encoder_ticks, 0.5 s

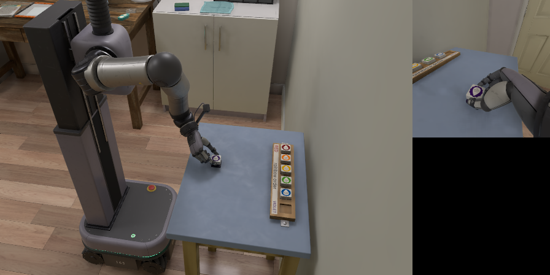R joints 114 19 27 129 48 87 44, 451 -178 29, 73 1 -68, 1 -100 0, 19, tips 13 17 105, 13 61 106, 5 36 61, -8 34 54. Torso joints 727. Base. Camera 581 -1036 851, -14 75 -64, 98 17 -1
3350,2266,2353,3510,2595,3043,2554,19,13,17,105,13,61,106,5,36,61,-8,34,54,727,0,0,2048

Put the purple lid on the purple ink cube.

3327,2257,2352,3490,2591,3043,2561,17,13,19,105,13,60,106,5,36,61,-8,34,54,727,0,0,2048
